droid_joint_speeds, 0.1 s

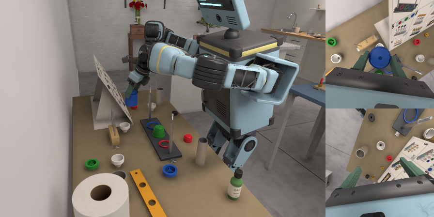R joints 118 62 -85 125 -73 101 -69, 349 -272 1151, 0 0 -100, 72 69 0, 110. L joints 115 19 -95 93 88 -67 34, 517 -19 1120, 32 -29 -90, -69 -73 0, 59. Torso joints 497. Base. Camera 706 910 1513, -31 -84 -45, -94 33 4

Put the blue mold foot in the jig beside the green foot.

[0.00, 0.00, 0.00, 0.00, 0.00, 0.00, 0.00, 0.00, 0.12, 0.00, -0.09, 0.80, -0.23, 0.01, 0.86, 0.52, 0.000, 0.000, 0.000, 0.00]
